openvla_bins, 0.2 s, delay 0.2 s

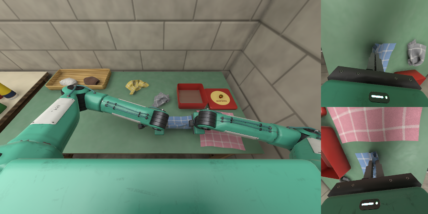R 199 115 661, 1 29 96, 0 96 -29, 9. L -5 120 657, 0 30 95, 0 -95 30, 2. Base. Head 0 54. Camera 660, 0 -58 -81

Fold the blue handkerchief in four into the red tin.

128 137 129 137 128 128 12 128 137 129 137 128 128 0 128 128 128 128 128
